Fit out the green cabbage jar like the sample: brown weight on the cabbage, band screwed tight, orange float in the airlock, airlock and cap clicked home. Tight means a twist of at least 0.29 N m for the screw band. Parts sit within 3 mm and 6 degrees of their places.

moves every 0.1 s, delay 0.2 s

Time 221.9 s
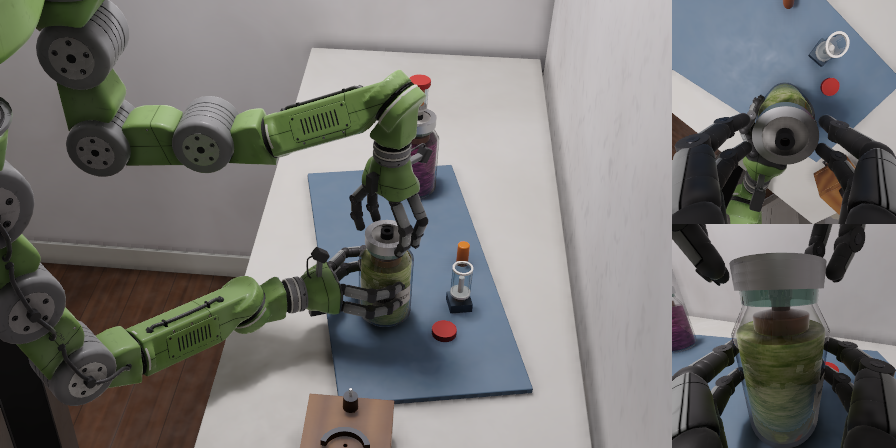C537 R519761555593506536536500407088t518446647i518550647m482550647r482446647e404739483 L519737557499600499574500433076t519546646i518454647m482454646r482546647e446695565

L498500499500449500500e499501500
L498500499500448500500
L499499499500449500500e500502500
L499499499500449500500e499501500
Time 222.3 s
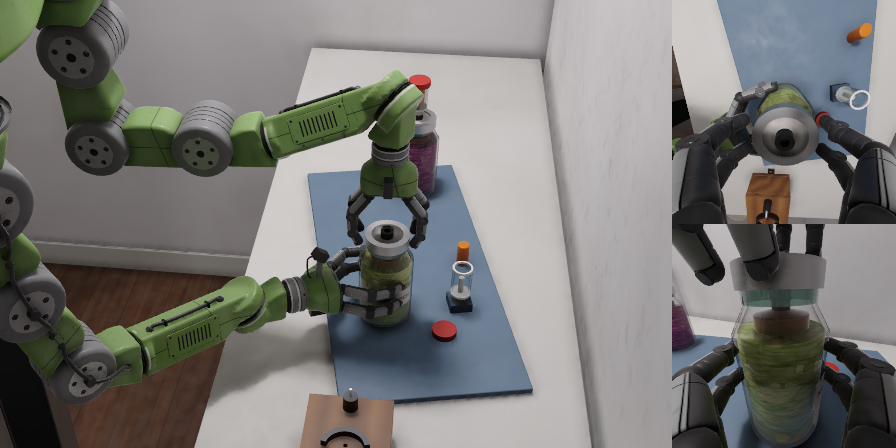C537 R519761555593506536536500407088t518446647i518550647m482550647r482446647e404739483 L519738557500600499600500502076t519546646i518454647m482454646r482546647e446697565

L499499499500449500500e499501500
L499499498500449500500e500502499
L499500498500449500500e500502499
L499500499500448500500
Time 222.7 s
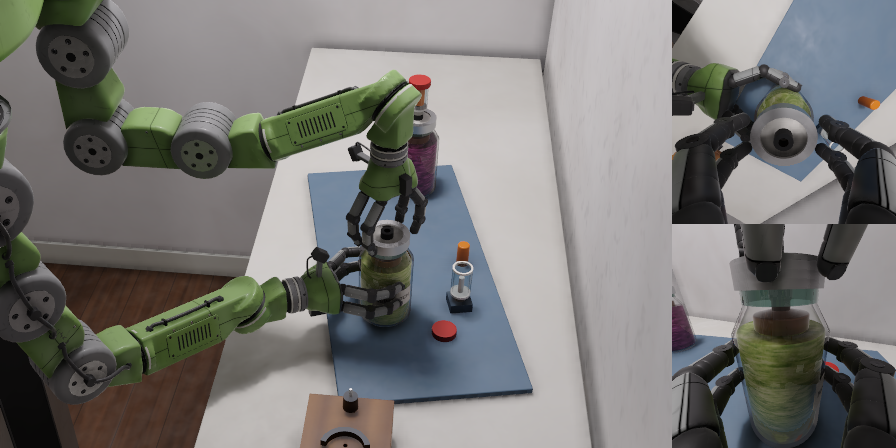C537 R519761555593506536536500407088t518446647i518550647m482550647r482446647e404739483 L519738557501600499571500571076t519546646i518454647m482454646r482546647e445697565

L498499499500448500500e500503499
L499499499500449500500e499499499
L499500499500449500500e500499499
L499499499500449500500e501500499
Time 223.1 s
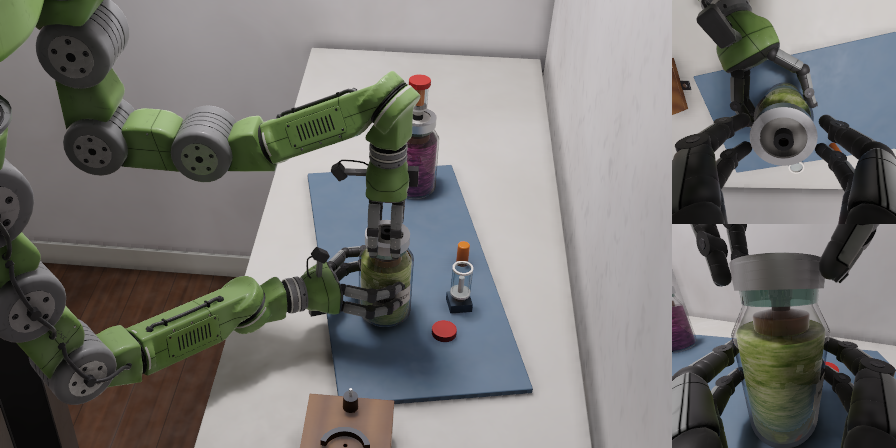C537 R519761555593506536536500407088t518446647i518550647m482550647r482446647e404739483 L519738556502600500501500600076t519546646i518454647m482454646r482546647e445699565

L499499499500449499500e501500499
L499499499500448499500e501500499
L499500499500448500500e502500499
L500500499500449500500e503499499
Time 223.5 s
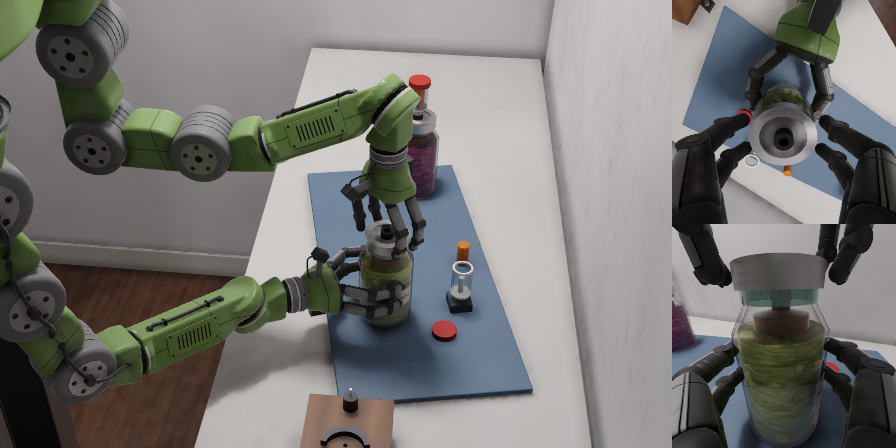C537 R519761555593506536536500407088t518446647i518550647m482550647r482446647e404739483 L519738556502600501432500573076t519546646i518454647m482454646r482546647e445699564

L500499499500451500500e502498499
L499499500500459500500
L499499500500470500500e501500500
L499500499500484499500
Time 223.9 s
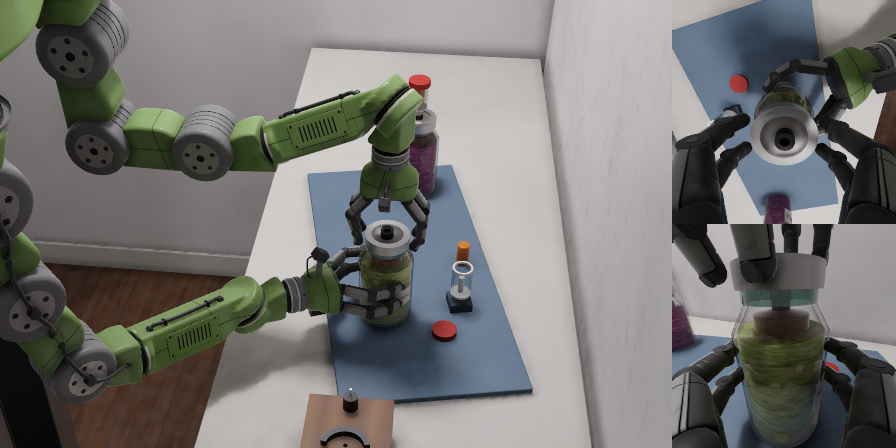C537 R519761555593506536536500407088t518446647i518550647m482550647r482446647e404739483 L520738556500600502400500508076t519546646i518454647m482454646r482546647e446698564

hold
L498499499500500500500
hold
hold
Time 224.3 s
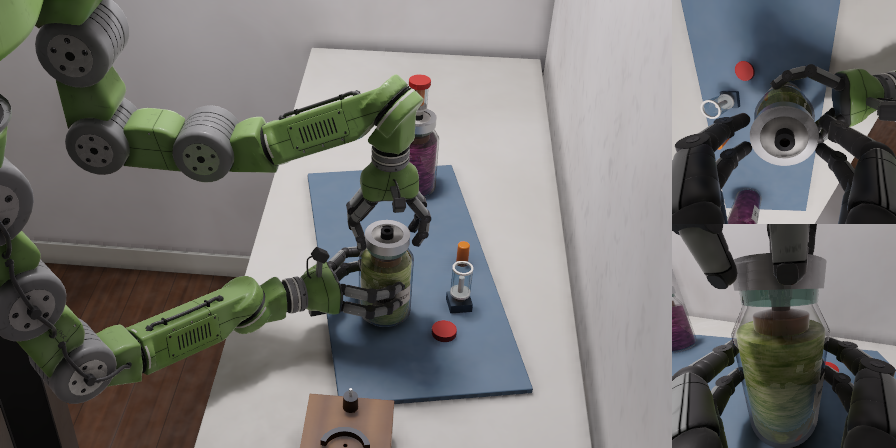C537 R519761555593506536536500407088t518446647i518550647m482550647r482446647e404738483 L519738556500600502401501488076t519546646i518454647m482454646r482546647e446698564

Lt500497500i500503500m500503500r500497500
Lt500495500i500505500m500505500r500495500
Lt500495500i500505500m500505500r500495500
Lt500495500i500505500m500505500r500495500
Lt500495500i500505500m500505500r500495500
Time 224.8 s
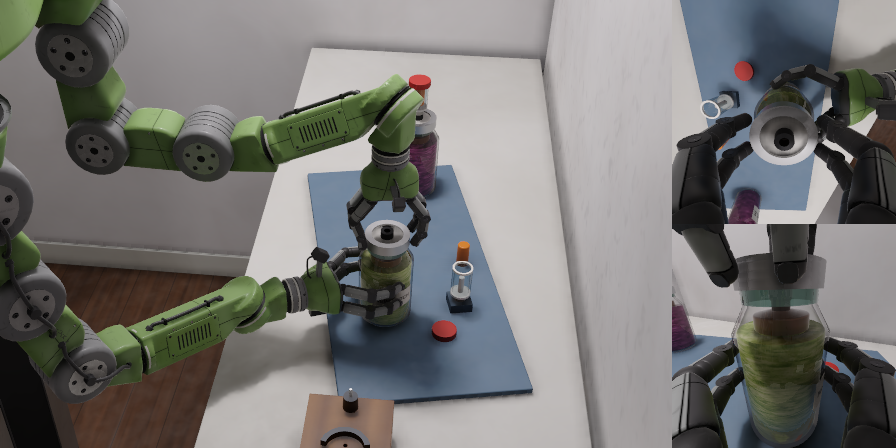C537 R519761555593506536536500407088t518446647i518550647m482550647r482446647e404738483 L519738556500600502401500488070t519543646i518457647m482457646r482543647e446698564

Lt500499500i500501500m500505500r500495500
Li500502500m500502500r500498500
Lt500494499i500509499m500508499r500492499
Lt500489499i500516498m500515498r500486498
Lt500487498i500519497m500519497r500482497
L499499499500502500500
L499499499500511500500
L499499499500522500500
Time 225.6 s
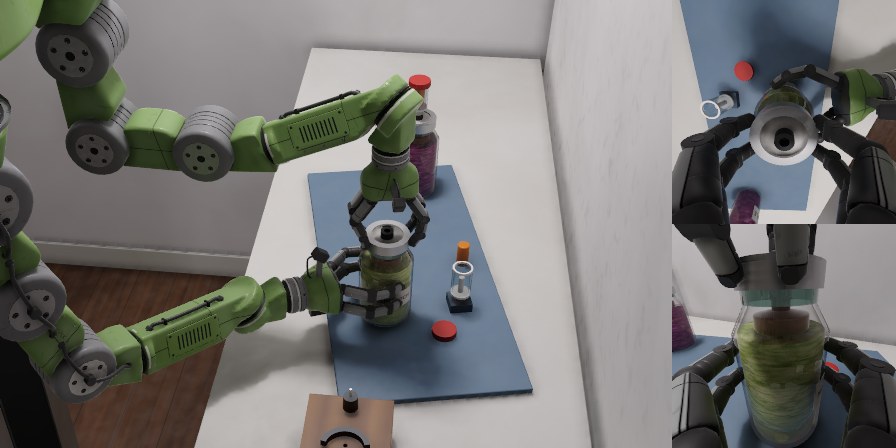C537 R519761555593506536536500407088t518446647i518550647m482550647r482446647e404738483 L519738556500600502401500488062t519539646i518461646m482461646r482539646e446698564

L498499499500535500500m500517497
Re501501501 L498499499500545500500e496490501
L498499499500549500500
L498499499500550500500
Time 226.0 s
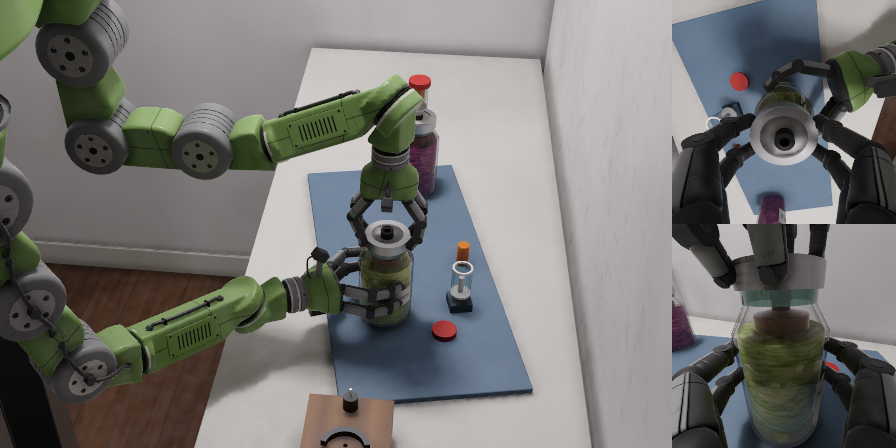C537 R519761555593506536536500407088t518446647i518550647m482550647r482446647e404738483 L519738556501600502402500519062t519538646i518461646m482461646r482539646e445697564

L498499499500551500500
L497499499500551500500
L497499500501551500500e499497501
L498500500501551500500
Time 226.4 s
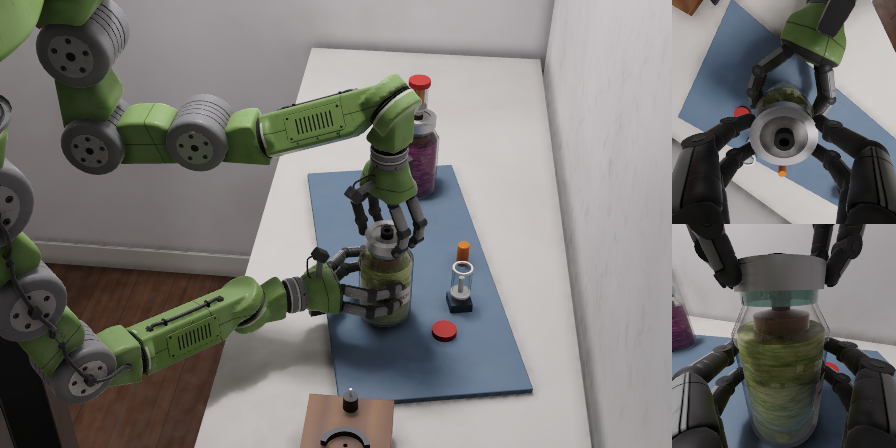C537 R519761555593506536536500407088t518446647i518550647m482550647r482446647e404739483 L519738556502600501441500581062t519538646i518461646m482461646r482539646e444693565

L498500500500550500500e501501501
L497499500500550500500
L497499500501551500500e502500500
L498500500501551501500
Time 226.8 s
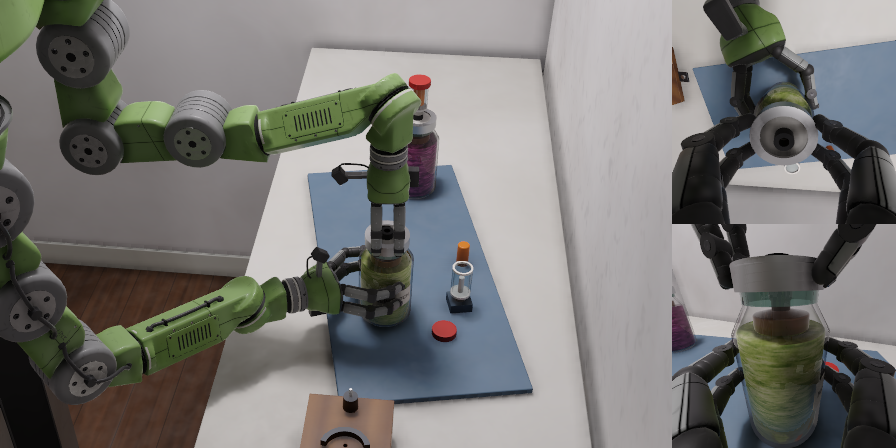C537 R519761555593506536536500407088t518446647i518550647m482550647r482446647e404739483 L519739556502600499513500599062t519538646i518461646m482461646r482539646e443692565

L498500500500550501500e504499500
L498499501500550500500e503501501
L498499501500551500500
L498500501501551500500e502498500
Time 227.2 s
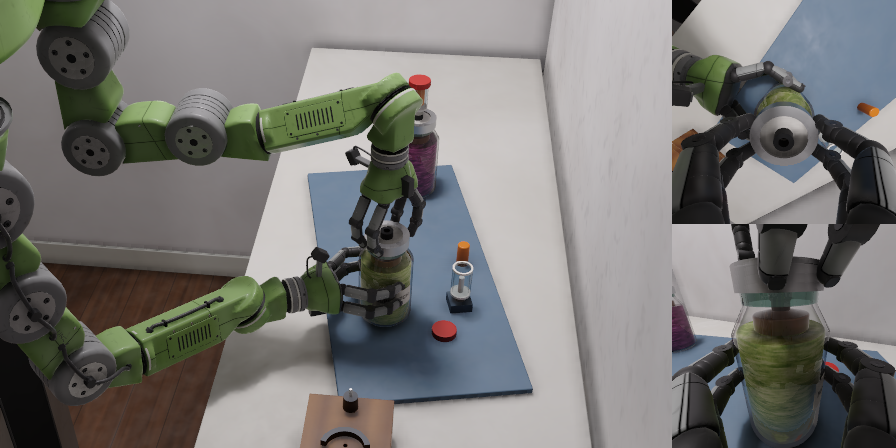C537 R519761555593506536536500407088t518446647i518550647m482550647r482446647e404739483 L519739556500600498577501564062t519539646i518461646m482461646r482539646e444691565

L498500501501550500500
Re501499500 L498499501500550500500e503501500
L499499501500551500500
L499500501500551500500e503499499
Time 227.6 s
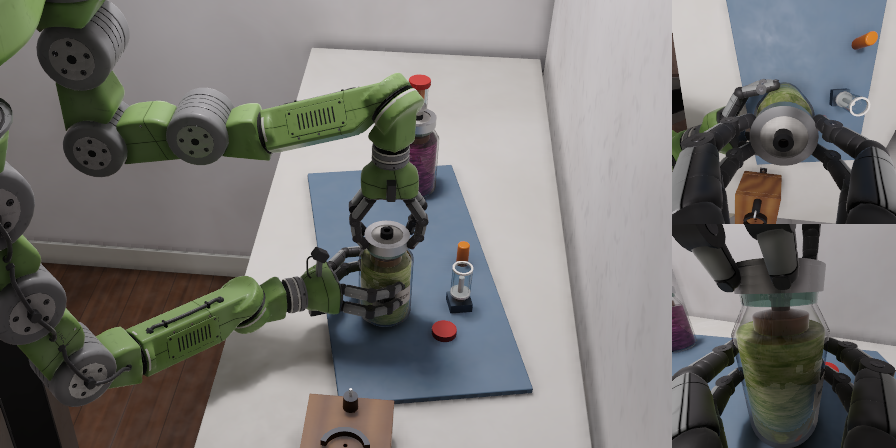C537 R519761555593506536536500407088t518446647i518550647m482550647r482446647e404740483 L519739556499600499600500493062t519539646i518461646m482461646r482539646e444690565

L499500500501551500500e503501499
L499499500501549500500
Re501499500 L499499501501540500500e502502499
L499499501500529500500
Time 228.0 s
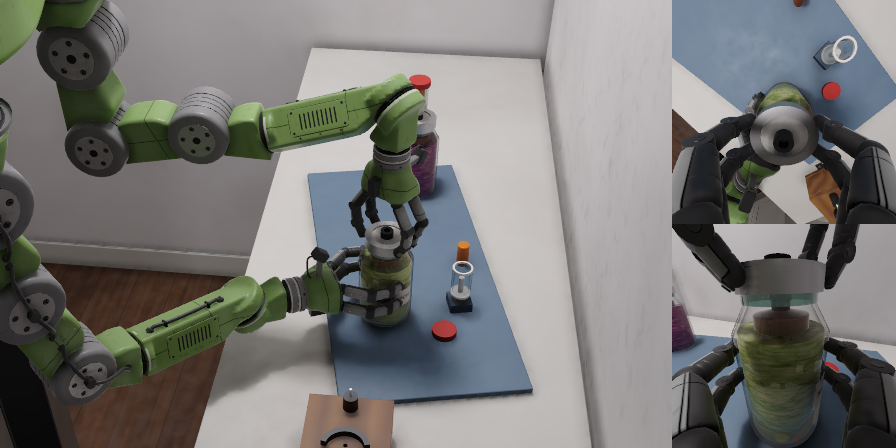C537 R519761555593506536536500407088t518446647i518550647m482550647r482446647e404740483 L519739556498600499568500426062t519539646i518461646m482462646r482539646e445690565

L499499501500516500500
Rt500512500i500484501m500484501
Lt498488498i501517497m501515498r501481497
hold
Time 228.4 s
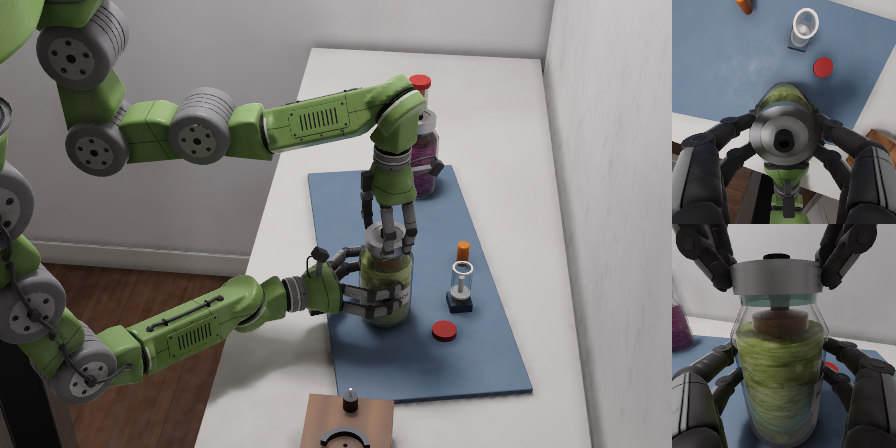C537 R519761555594506535535500406088t518445647i518549646m482549646r482445647e404739483 L519739557498600500530500405062t520539646i518461646m482462646r482539646e445691565

Rt500509500i500488500m500488500r500515500 Lt499491499i501512498m501511498r501486498
Rt500503500i500496500m500496500r500505500 Lt500497500i500504500m500504500r500495500
Rt500499500i500501500m500501500r500499500 Lt500501500i500499500m500499500r500501500
Rt500499500i500501500m500501500r500499500 Lt500501500i500499500m500499500r500501500
Rt500499500i500502500m500502500r500499500 L499499500t500502500i500498500m500499500r500501500
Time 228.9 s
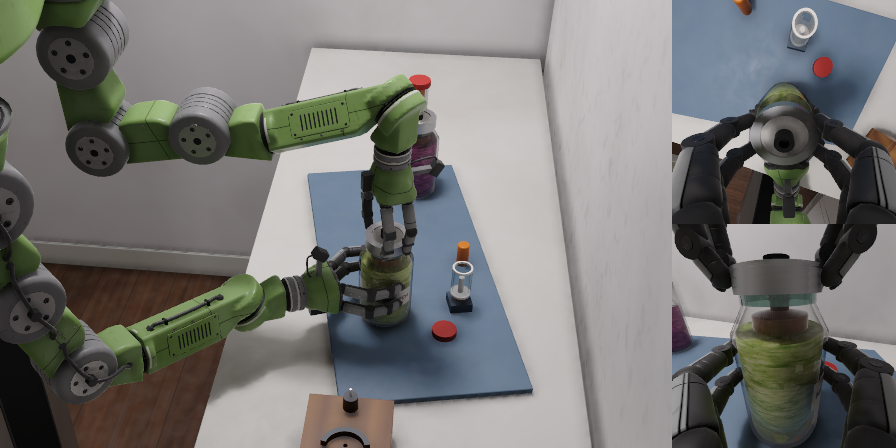C537 R519761555594506534534500406089t518444647i518549647m482549647r482444647e404739483 L519739557498600500530501405063t520539646i518461647m482462646r482540647e445690565

Rt500498500i500502500m500502500r500498500 Lt500502500i500498500m500498500r500501500
Rt500495500i500507500m500507500r500495500 Lt500506500i500494500m500494500r500505500
Rt500493500i500512500m500512500r500491500 Lt499506500i500494500m500493500r500507500
Rt500495500m500510500r500494500 Lt498504500m500495500r500504500
